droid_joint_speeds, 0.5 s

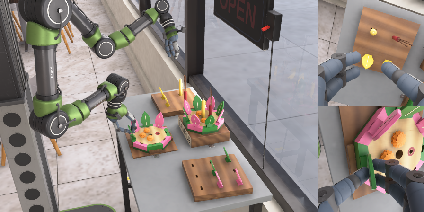R joints -40 -17 112 9 -106 38, 329 -41 83, 45 3 -89, 89 4 45, 0, tips 0 -9 145, 12 9 147, -12 8 147. L joints 15 25 92 41 -107 102, 621 294 264, 10 5 -99, 22 -98 -2, 28, tips 0 23 146, 12 -22 147, -12 -22 147. Torso joints 767. Base. Camera 159 -1406 986, 19 85 -50, 97 -24 -4

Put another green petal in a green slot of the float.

[0.00, 0.00, 0.00, 0.00, 0.00, 0.00, 0.86, 0.000, -0.039, 0.010, 0.000, 0.033, 0.007, 0.000, 0.036, 0.008, 0.00, 0.00, 0.00, 0.00, 0.00, 0.00, 0.78, 0.000, 0.000, 0.000, 0.000, 0.000, 0.000, 0.000, 0.000, 0.000, 0.000, 0.000, 0.000, 0.000]
